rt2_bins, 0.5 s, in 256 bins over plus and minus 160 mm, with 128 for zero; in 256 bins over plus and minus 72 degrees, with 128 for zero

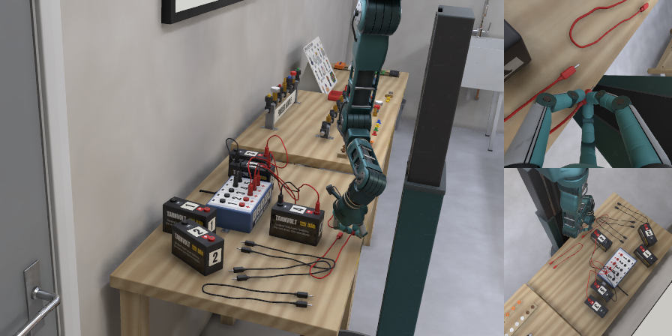R 53 49 49, -14 -56 -82, -93 -22 30, 6, tips 0 -14 151, 4 2 150, -13 7 151. Base. Camera -56 1632 888, 25 -89 -39, -95 -30 6

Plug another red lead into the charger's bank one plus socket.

0 106 172 153 149 141 78 255 128 129 128 129 128 128 128 127 127 128 128 128
